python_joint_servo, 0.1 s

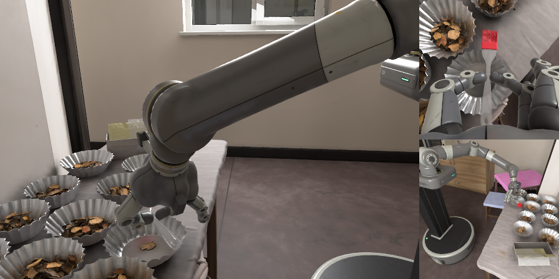R joints -70 87 -63 70 -120 -61 -1, 668 303 56, 31 -42 -85, -77 -63 2, 4, tips 0 -17 158, 30 95 176, 0 11 161, -30 95 176. Torso joints 737. Camera 483 833 401, 13 -94 -32, -99 -14 -1
arm.servo_j([-1.230, 1.515, -1.095, 1.222, -2.095, -1.072, -0.023])
arm.gripper.move(0.004)
arm.move_thumb(0.000, -0.017, 0.158)
arm.move_index(0.030, 0.095, 0.176)
arm.move_middle(0.000, 0.011, 0.161)
arm.move_ring(-0.030, 0.095, 0.176)
torso.move(0.737)

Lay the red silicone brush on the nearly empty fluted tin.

arm.servo_j([-1.226, 1.532, -1.090, 1.211, -2.092, -1.061, -0.019])
arm.gripper.move(0.000)
arm.move_thumb(0.000, -0.014, 0.157)
arm.move_index(0.030, 0.094, 0.176)
arm.move_middle(0.000, 0.007, 0.159)
arm.move_ring(-0.030, 0.094, 0.177)
